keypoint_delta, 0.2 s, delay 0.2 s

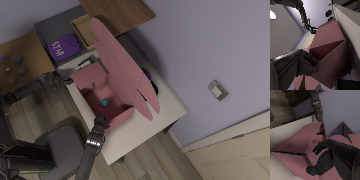R -165 979 240, 45 85 28, -52 0 85, 44, tips 12 11 105, 20 67 105, 5 68 106, -8 34 55, -18 33 50. L -425 1057 553, 89 14 44, -44 55 71, 0, tips 12 -39 104, 19 -51 103, 5 -49 105, -9 -36 47, -18 -35 42. Base. Camera 1169, 0 91 41, 100 0 0

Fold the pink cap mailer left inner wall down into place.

R508501503495501504498501496t500503500i500497500m500497500r500500500l500500500 L500500500t499485493i499507497m500510495r500500500l500500500 B500500500
